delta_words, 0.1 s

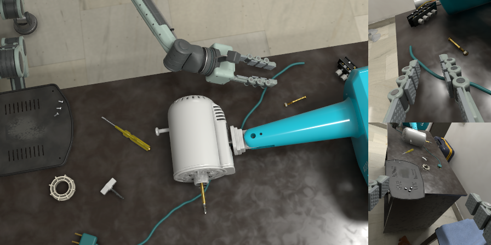R -849 1013 459, 91 31 -26, -20 -21 -96, 116. L 156 1285 561, 88 47 1, 1 0 -100, 34. Camera 1976, -4 95 32, 100 4 0

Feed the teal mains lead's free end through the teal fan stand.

R right 0 L left 15 down 4 near 7 tipaway 0
